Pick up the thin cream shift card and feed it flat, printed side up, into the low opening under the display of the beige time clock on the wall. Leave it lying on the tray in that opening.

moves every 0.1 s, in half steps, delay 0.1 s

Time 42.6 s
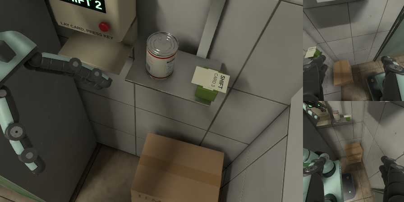C559 R471602174534567566584511447153t500408677i515590678m485590678e368585101 L469603303567565466453502412153t500592677i515409678m485409678e381580251

hold
R500504500 L500502500
R500512500e500512500 L500510500e500512500
R500522500e500524500 L500522500e500524500
R500532500e501534501 L500534500e500536500
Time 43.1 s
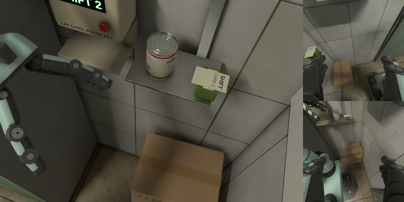C559 R471604173534567566584511447153t500408677i515590678m485590678e368588101 L469605303567565466453502412153t500592677i515409678m485409678e381582251

R500540500e500540500 L500542500e500540500
R500550500e499544499 L500550500e499542499
R500552500e497544497 L500552500e499542499
R500546500e499542499 L500546500e500542500
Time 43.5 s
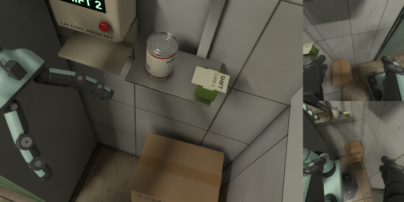C559 R471615174533567566584511447153t500408677i515590678m485590678e368597101 L469616303568565466453502412153t500592677i515409678m485409678e381591251

R500542500e500542500 L500542500e500542500
R500540500e500542500 L500540500e500542500
R500542500e500542500 L500542500e500542500
R500540500e500542500 L500540500e500542500
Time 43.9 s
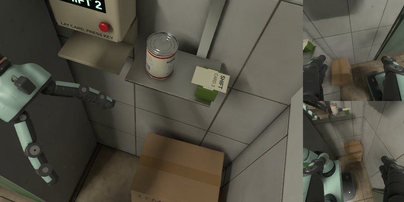C559 R471622174533567566584511447153t500408677i515590678m485590678e368604101 L469624303568565466453502412153t500592677i515409678m485409678e381598251

R500540500e500542500 L500540500e500542500
R500542500e500542500 L500542500e500542500
R500542500e500542500 L500544500e500542500
R500542500e500542500 L500542500e500542500
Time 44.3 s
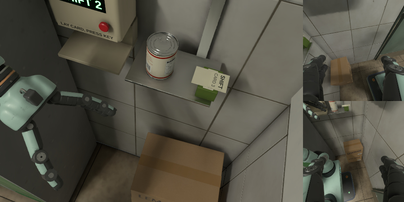C559 R471633174534567566584511447153t500408677i515590678m485590678e368615101 L469634303568565466453502412153t500592677i515409678m485409678e381609251

R500540500e500542500 L500540500e500542500
R500540500e501542501 L500538500e500542500
R500540500e501542501 L500540500e501542501
R500542500e500542500 L500542500e500542500
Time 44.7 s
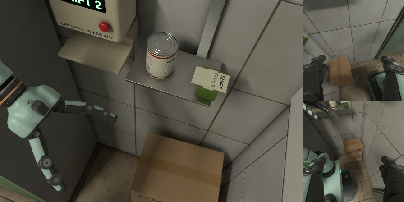C559 R471641174533567566584511447153t500408677i515590678m485590678e368622101 L469642303568565466453502412153t500592677i515409678m485409678e381616251

R500542500e500542500 L500542500e500542500
R500540500e501542501 L500540500e500542500
R500534500e503540503 L500534500e501542501
R500524500e503534503 L500524500e503534503
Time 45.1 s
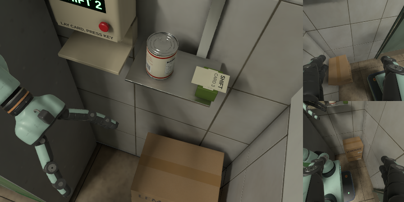C559 R471650174533567566584511447153t500408677i515590678m485590678e368633101 L469651303568565466453502412153t500592677i515409678m485409678e381628251

R500512500e503518500 L500512500e501518501
hold
hold
hold
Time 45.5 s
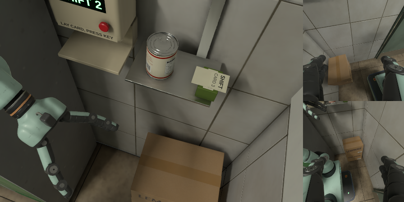C559 R471652174534567566584511447153t500408677i515590678m485590678e368635101 L469653303567565466453502412153t500592677i515409678m485409678e381630251

R500500500
hold
L506498503t500496500i500504500m500504500
L514494506501502501500t500493500i500508500m500508500
L524488510504504504500t500490500i500510500m500510500
L532484516506506506500t500489500i500510500m500510500
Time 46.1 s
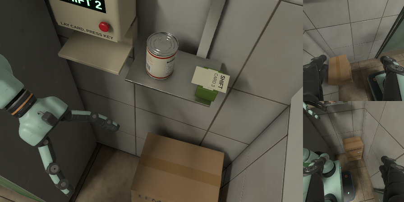C559 R471651174534567566584511447153t500408677i515590678m485590678e368635101 L471652304567566465452503412149t500587677i515415678m485415678e384629253

L544478522508508506500t500490500i500510500m500510500
L555472528510510507500t500492500i500511500m500511500
L562470529513510507500t500494500i500511500m500511500
L566472531513510507500t500495500i500511500m500511500
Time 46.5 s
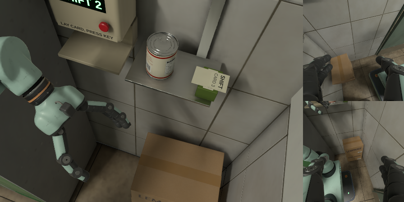C559 R471651174534567566584511447153t500408677i515590678m485590678e368635101 L480647309560572466446505416124t500575677i515428678m485428678e394626264

L568472529515510507500t500494500i500511500m500511500
L570476529517512506500t500493500i500511500m500511500
L572478528518510504500t500492500i500511500m500511500
L572482528518510504500t500492500i500511500m500511500
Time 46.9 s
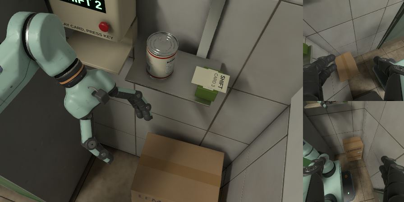C559 R471651174534567566584511447153t500408677i515590678m485590678e368635101 L495641315553579470439512422104t500568677i515441678m485441678e409625276

L573486526520508503500t500491500i500512500m500512500
L575492525523508503500t500491500i500512500m500512500
L573496521525506500500t500491500i500512500m500512500
L572500519527504499500t500491500i500512500m500512500
